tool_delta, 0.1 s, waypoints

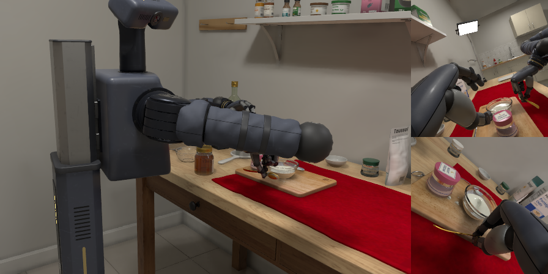R 204 417 1252, 20 97 15, 78 -25 58, 0, tips 14 39 124, 17 47 124, 6 45 63, -10 42 56, -22 42 51. L 155 296 1487, 26 59 -76, -50 76 42, 50, tips 15 -15 125, 24 -79 125, 6 -79 126, -10 -40 66, -22 -39 60. Base. Camera 1230, 0 23 97, 100 -2 0

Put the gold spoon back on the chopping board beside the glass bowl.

R465513504503498504500t502511496i501491497m500500500r500499501l501499501 L499500500500499500499t500500500i500500500m500500500r500500500l500500500
